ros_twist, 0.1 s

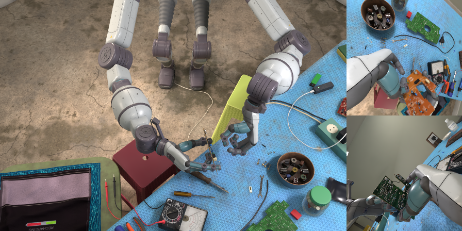R 1034 140 124, -20 98 -1, 97 20 11, 69, tips 11 -7 151, 22 115 156, 8 49 133. L 1005 186 126, 39 -80 -47, -22 -57 79, 3, tips 24 -41 133, 27 -75 135, 8 -54 92. Camera 1746 44 1397, -56 -3 -83, -6 100 0

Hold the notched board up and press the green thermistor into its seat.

right_twist: {linear: {x: 0.000, y: 0.000, z: 0.000}, angular: {x: 0.00, y: 0.00, z: 0.00}}
right_gripper: {position: 0.054}
right_thumb: {thumb_x: 0.116, thumb_y: -0.024, thumb_z: 0.019}
right_index: {index_x: 0.000, index_y: 0.000, index_z: 0.000}
right_middle: {middle_x: 0.000, middle_y: 0.000, middle_z: 0.000}
left_twist: {linear: {x: 0.000, y: 0.000, z: 0.000}, angular: {x: 0.00, y: 0.00, z: 0.00}}
left_gripper: {position: 0.003}
left_thumb: {thumb_x: 0.000, thumb_y: 0.000, thumb_z: 0.000}
left_index: {index_x: 0.000, index_y: 0.000, index_z: 0.000}
left_middle: {middle_x: 0.000, middle_y: 0.000, middle_z: 0.000}
